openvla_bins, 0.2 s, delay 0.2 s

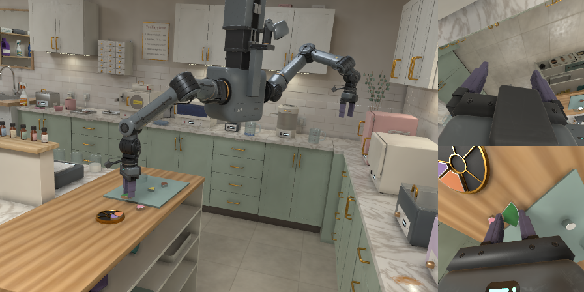R -383 200 1507, -8 97 23, -60 -23 77, 34. L 708 -174 1973, -8 97 23, -70 11 -70, 94. Base. Camera 1506, 8 -97 -23

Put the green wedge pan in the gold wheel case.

122 131 112 132 70 113 66 128 128 128 128 128 128 255 128 128 128
